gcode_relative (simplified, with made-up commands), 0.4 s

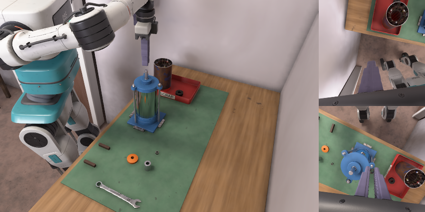R 445 -52 271, 0 0 -100, 17 99 0, 12. L 392 274 302, 0 0 -100, -12 -99 0, 0. Base. Camera 471 -867 737, 3 76 -65, 100 -2 2

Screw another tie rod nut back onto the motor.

T1 G91 G1 X-0.1 Y0.2 Z-11.1 A0.0 B0.0 C0.0 S0.0
